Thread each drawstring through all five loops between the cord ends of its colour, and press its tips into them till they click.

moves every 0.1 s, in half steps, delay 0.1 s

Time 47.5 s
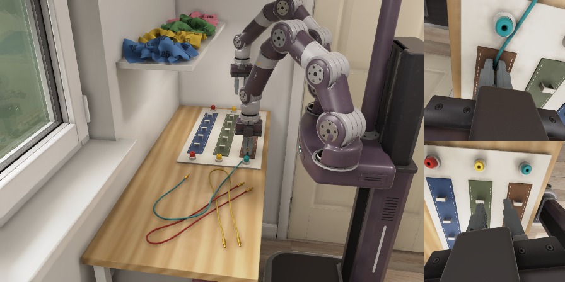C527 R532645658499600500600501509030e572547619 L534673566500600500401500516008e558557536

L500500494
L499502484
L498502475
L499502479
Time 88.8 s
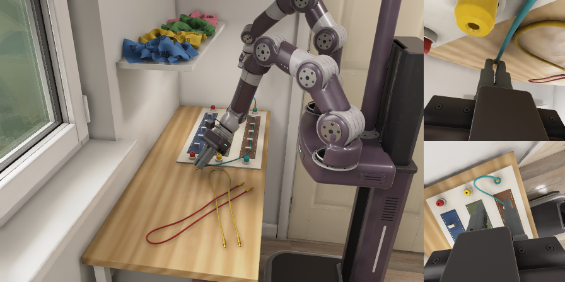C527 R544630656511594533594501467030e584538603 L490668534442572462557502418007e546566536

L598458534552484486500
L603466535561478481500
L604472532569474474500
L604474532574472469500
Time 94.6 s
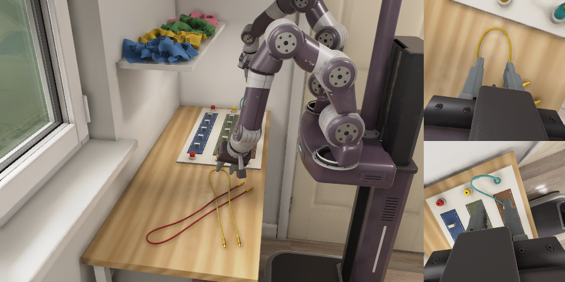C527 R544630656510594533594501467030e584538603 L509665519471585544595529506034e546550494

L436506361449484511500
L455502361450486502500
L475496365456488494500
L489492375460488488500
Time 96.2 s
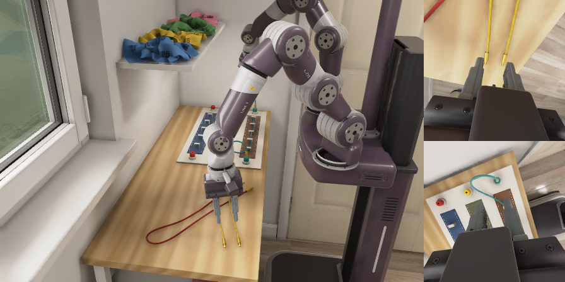C527 R544630656510594533594501467030e584538603 L513660452513599495599487506034e544547473

L534534488512500492500
L534552482
L525540485
hold
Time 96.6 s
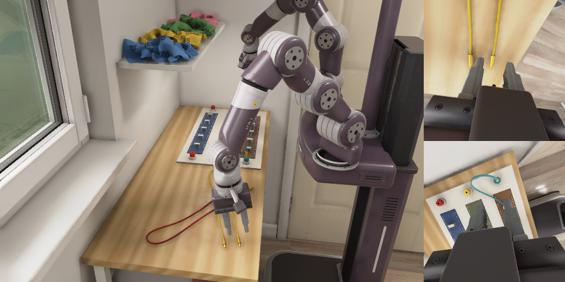C527 R544630656511594533594501467030e584538603 L520669449519598502598481505034e541552466

hold
hold
hold
hold
L500504506499498504488
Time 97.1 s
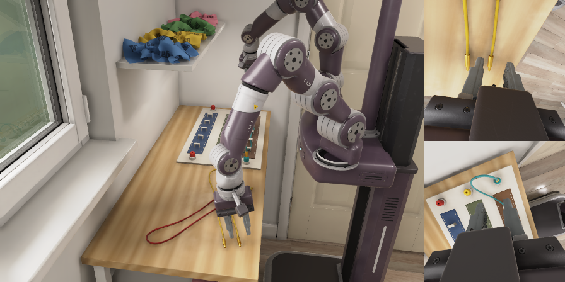C527 R544630656511594533594501467030e584538603 L521669449518598502598482505034e541553465

L498512511499496511500
L496520514500494519500
L498526511499492523500
L499522504498492518500
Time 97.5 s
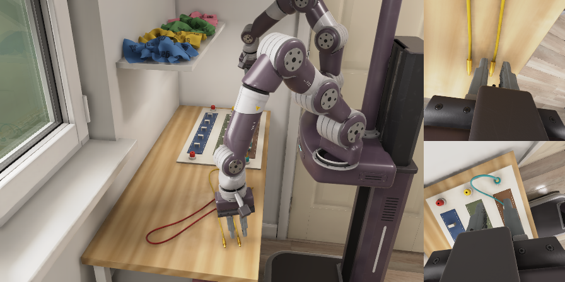C527 R544630656511594533594501467030e584538603 L520672451510599502599489508022e541553465

L503516501499496511497
L503508501500498506500
L502504499
L502502499
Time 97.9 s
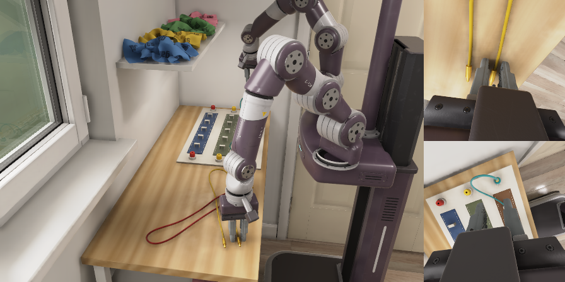C527 R544630656511594533594501467030e584538603 L520676452501600501599499512019e541553464

hold
hold
L502500499
L502498499500500500481
hold
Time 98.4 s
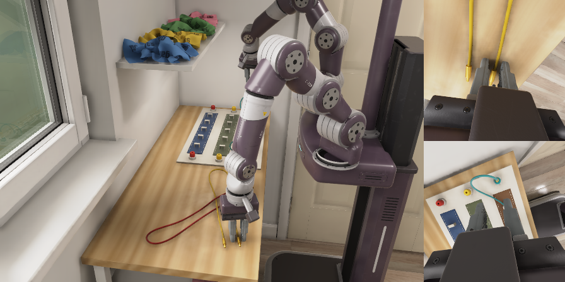C527 R544630656511594533594501467030e584538603 L520676452500600501599500512019e541553464

hold
hold
L504494501
L513474506
L525450513500498500500
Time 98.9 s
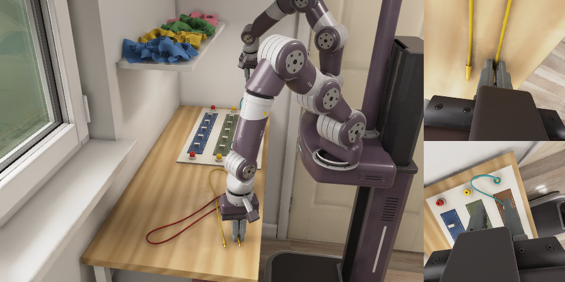C527 R544630656511594533594501467030e584538603 L520676452500600501599499512008e541553464

L547440533499484498500
L561440555501466497500
L556450578502446499500e561454562
Re498500501 L543460595501432497500
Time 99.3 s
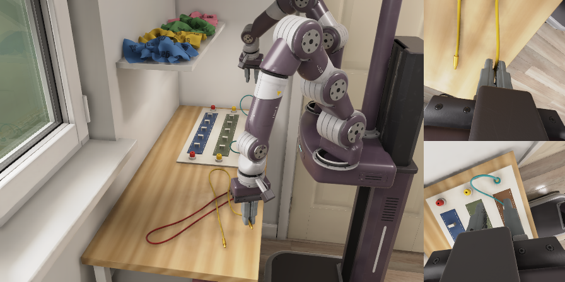C527 R544630656511594533594501467030e584538603 L528664459500600500597500525008e552542472

L525470606501426497500
L509478609502422499500
L495484611504420499500
L483486611504420499500
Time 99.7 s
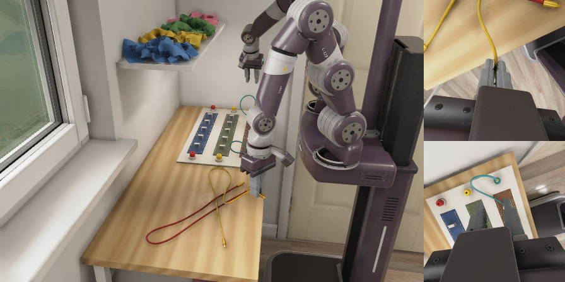C527 R544630656511594533594501467030e584538603 L534657481500600499569500572008e560535487

L471490609504420499500
L464494607504420501500
L460498606504422501500
L456498606503422501500
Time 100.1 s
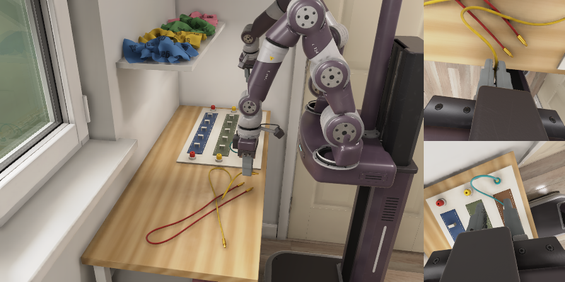C527 R544630656510594533594501467030e584538603 L528655504501600500516500599008e559536499

L454500602502420499500
L454502602504418499500
L456506601503416501500
L460508600503416501500
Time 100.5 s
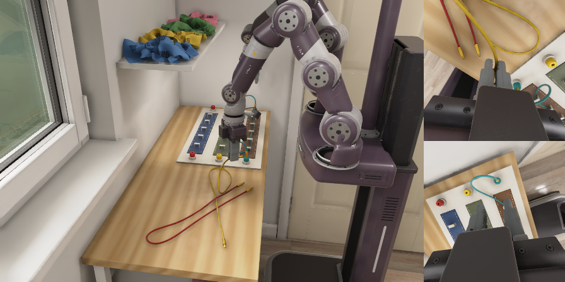C527 R544630656510594533594501467030e584538603 L517655527501600500456501590008e553540510

L466510600503418501500
L475514599502418499500
L487526597502422499500
L497536592503430501500
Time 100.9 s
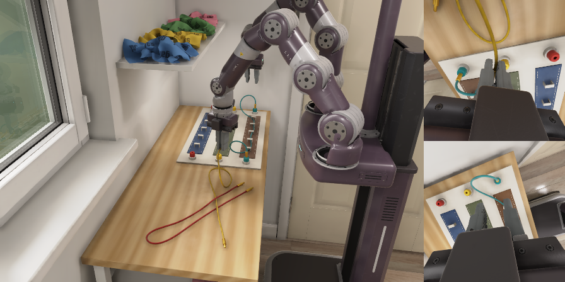C527 R544630656510594533594501467030e584538603 L509658548501600500412501547008e547548523

L505542564503458501500
L506540532503486501500
L503526509
hold
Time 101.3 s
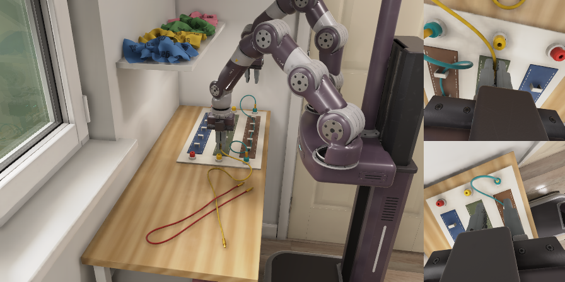C527 R544630656510594533594501467030e584538603 L509667563501600500401501516008e544557533

hold
L502498499
L502500499
L501514502498500501500
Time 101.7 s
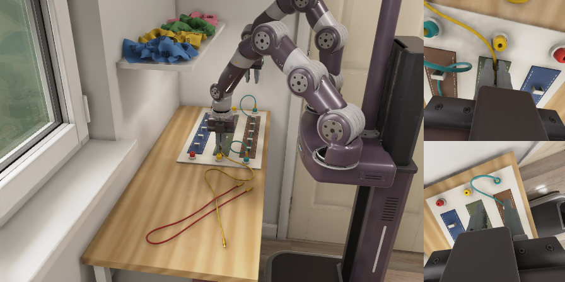C527 R544630656510594533594501467030e584538603 L509668563501600501401500516008e544558533

L499526503
L500522506
L502514512500500500500
L505506521
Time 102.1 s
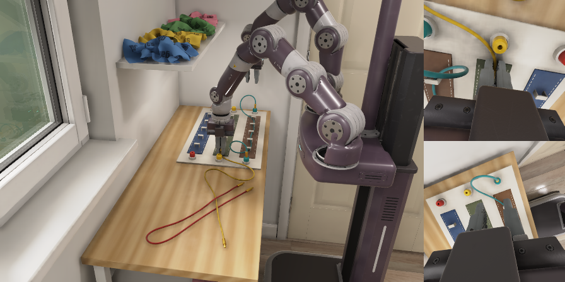C527 R544630656510594533594501467030e584538603 L509672564501600500401501516008e543561535

L506500530
L506498523
L504498511500500500510
L501498502500500500506
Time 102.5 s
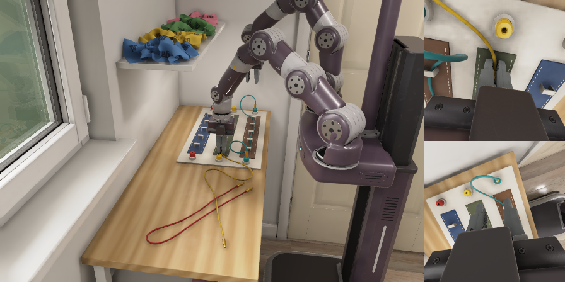C527 R544630656510594533594501467030e584538603 L510673569501600499401501516008e543563538

L501500496
L501500483
L497498473
L497498478
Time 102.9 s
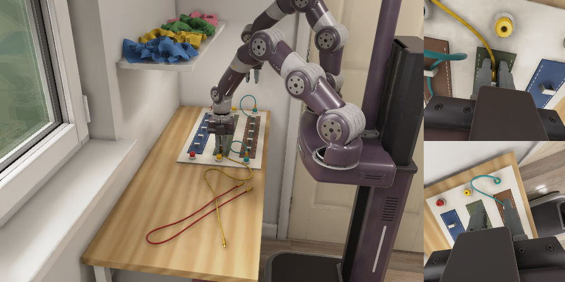C527 R544630656510594533594501467030e584538603 L509673569501600499401501516014e543563538

L500500487
hold
hold
L502498499500500500486
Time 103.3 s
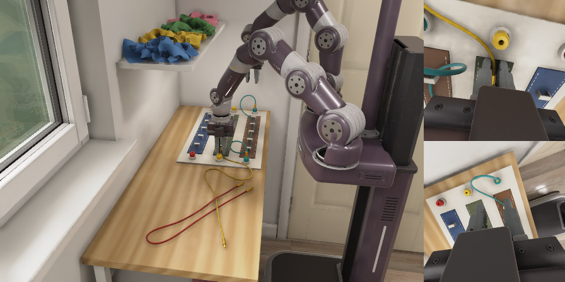C527 R544630656510594533594501467030e584538603 L509673566501600499401501516014e542562537

hold
L501496497
hold
L502498499
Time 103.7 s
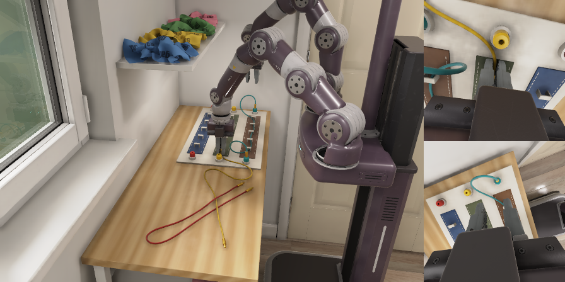C527 R544630656510594533594501467030e584538603 L509673566501600499401501516008e543562537

L504498511
L506498523
L505498520
L503498509503500501522
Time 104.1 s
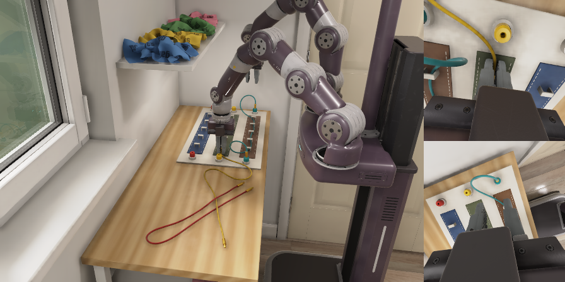C527 R544630656510594533594501467030e584538603 L509673569501600499401501516008e543563538

L503498501
hold
hold
L501498504
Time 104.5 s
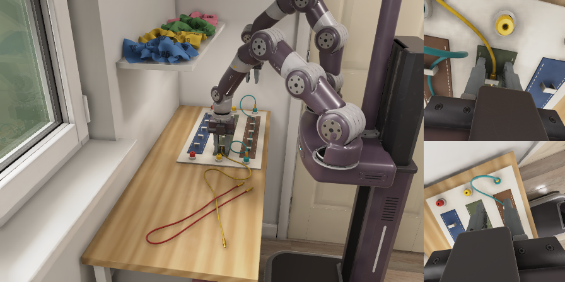C527 R544630656510594533594501467030e584538603 L510673570500600500401500516030e543563539

L505498528
L511498551
L511498545
L507498527500500500495
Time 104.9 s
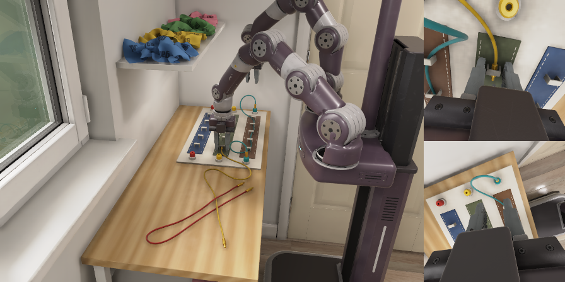C527 R544630656510594533594501467030e584538603 L510673576500600500401500516030e544566542

L503500509
hold
hold
hold
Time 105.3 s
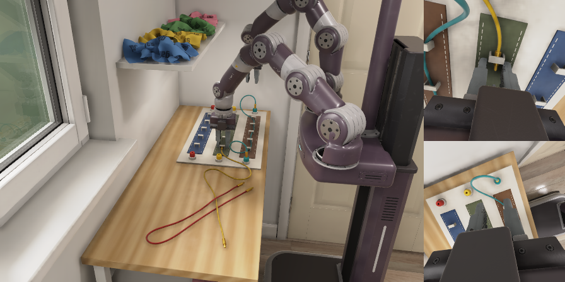C527 R544630656510594533594501467030e584538603 L511673580500600500401501516025e545567544

L502498499500500500475
hold
hold
hold
